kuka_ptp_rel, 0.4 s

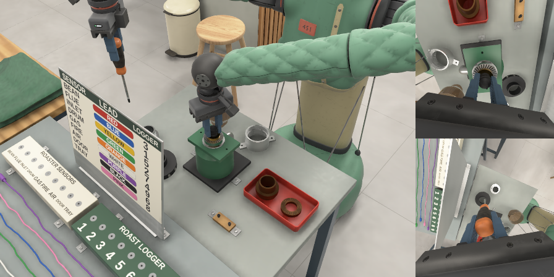R joints 118 49 -92 94 109 -107 -67, 768 -305 403, 0 1 -100, -91 -41 -1, 29. L joints 119 18 -114 105 -66 70 138, 683 -86 162, 0 0 -100, 87 -49 0, 23. Torso joints 513. Camera 1343 394 989, -55 -42 -72, -56 83 -5

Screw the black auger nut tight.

R: GRIP(23.4)
L: PTP_REL {A1 -2.69, A2 1.07, A3 3.18, A4 0.01, A5 -2.43, A6 2.75, A7 -22.65}
L: GRIP(0.0)
